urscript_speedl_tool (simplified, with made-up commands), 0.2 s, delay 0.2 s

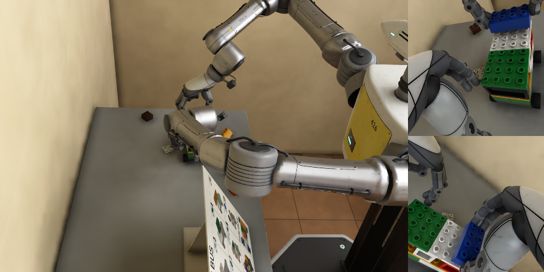R 21 942 1187, 1 100 -1, -100 1 -9, 57, tips 12 12 134, 26 85 135, 7 86 135, -11 47 60. L 2 991 1043, 14 99 2, 69 -9 -72, 75, tips 11 -5 133, 26 -97 135, 7 -96 135, -11 -43 71. Base. Camera 1076, 4 66 75, 100 -6 0

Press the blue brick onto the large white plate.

right: speedl(in_tool([0.005, 0.003, 0.010, 0.00, 0.00, 0.00]), a=5)
right: rq_move(151)
right: set_thumb([0.000, 0.000, 0.000])
right: set_index([0.000, 0.000, 0.000])
right: set_middle([0.000, 0.000, 0.000])
right: set_ring([0.000, 0.000, 0.000])
left: speedl(in_tool([0.008, 0.007, 0.055, 0.00, 0.00, 0.00]), a=5)
left: rq_move(69)
left: set_thumb([0.000, 0.000, 0.000])
left: set_index([0.000, 0.000, 0.000])
left: set_middle([0.000, 0.000, 0.000])
left: set_ring([0.000, 0.000, 0.000])
set_base([0.000, 0.000, 0.00])
